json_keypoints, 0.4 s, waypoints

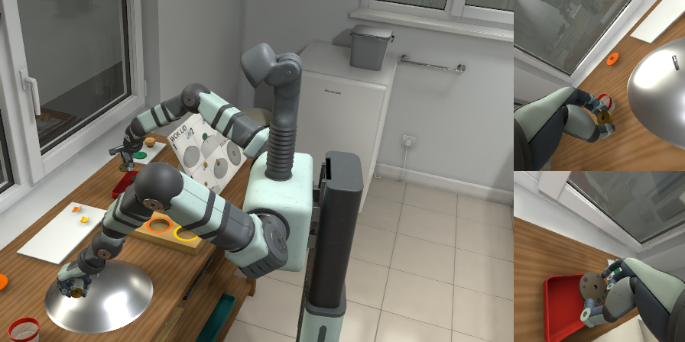R 600 -469 121, -1 1 -100, 56 -83 -1, 30, tips 14 11 92, 13 70 92, 5 38 53, -9 37 47. L 518 196 157, -1 1 -100, -100 3 1, 20, tips 13 -22 104, 20 -54 106, 4 -55 105, -9 -36 47. Base. Camera 42 1144 1131, 5 -86 -51, -99 -10 7
{"right": {"points": [601.2, -469.8, 240.6, 585.5, -448.2, 120.9, 613.7, -490.0, 120.3], "thumb": [13.6, 11.3, 92.4], "index": [13.1, 70.4, 92.1], "middle": [5.1, 38.3, 52.8], "ring": [-8.8, 36.8, 46.7]}, "left": {"points": [518.7, 195.3, 277.2, 498.1, 196.9, 157.3, 538.0, 195.7, 157.1], "thumb": [12.5, -21.8, 104.3], "index": [20.4, -53.8, 106.0], "middle": [4.4, -54.8, 105.1], "ring": [-8.6, -36.5, 47.2]}, "base": [0.0, 0.0, 0.000]}

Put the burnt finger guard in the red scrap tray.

{"right": {"points": [602.7, -481.5, 202.9, 593.9, -465.6, 83.0, 610.4, -496.9, 82.9], "thumb": [12.6, 26.3, 87.3], "index": [15.5, 52.7, 86.6], "middle": [5.1, 37.8, 53.1], "ring": [-8.8, 36.8, 46.6]}, "left": {"points": [518.9, 195.9, 277.1, 505.5, 197.1, 157.2, 530.8, 196.3, 157.0], "thumb": [13.1, -32.1, 101.7], "index": [19.1, -47.4, 103.8], "middle": [5.4, -50.8, 104.1], "ring": [-8.6, -36.6, 47.2]}}
